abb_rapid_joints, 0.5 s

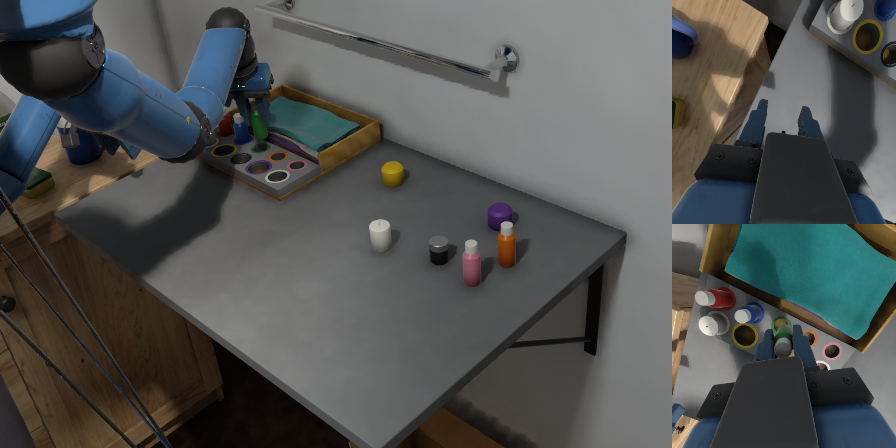R joints -32 41 62 0 -86 1, 629 127 100, 25 15 -96, 52 -85 0, 26. L joints 13 -12 132 0 -99 0, 410 290 92, 36 8 -93, 22 -98 0, 46. Torso joints 687. Base. Camera -323 -1035 846, 57 59 -57, 65 -75 -12
T_ROB_R: MoveAbsJ [-32.1,40.8,61.9,-0.3,-86.0,0.6], vmax, fine, tool0;
T_ROB_R: g_MoveTo 26.5;
T_ROB_L: MoveAbsJ [12.5,-11.6,132.4,-0.2,-99.0,0.2], vmax, fine, tool0;
T_ROB_L: g_MoveTo 45.6;
Set_torso [687.3];
Set_base [0.0,0.0,0.0];

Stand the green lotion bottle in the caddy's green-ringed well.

T_ROB_R: MoveAbsJ [-32.8,41.3,56.7,-0.2,-81.2,0.1], vmax, fine, tool0;
T_ROB_R: g_MoveTo 20.5;
T_ROB_L: MoveAbsJ [12.6,-11.6,132.4,-0.1,-99.0,0.1], vmax, fine, tool0;
Set_base [0.1,0.2,0.0];
